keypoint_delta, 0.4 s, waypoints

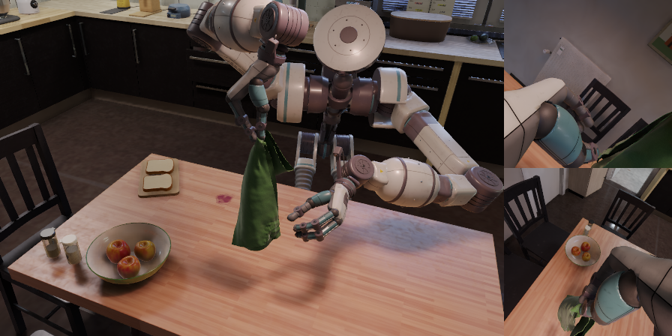R 17 442 874, 25 93 -27, -89 33 31, 0, tips 22 48 154, 30 63 155, 7 59 153. L 133 689 844, -91 34 -23, -24 -1 97, 30, tips 21 -33 153, 30 -83 154, 6 -84 155. Camera 937, 1 53 85, 100 -2 0

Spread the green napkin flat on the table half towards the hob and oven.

R500500500503498499496501501t505541479i498471486m500489494 L500500499499500505501500497t500501499i500500500m499500500
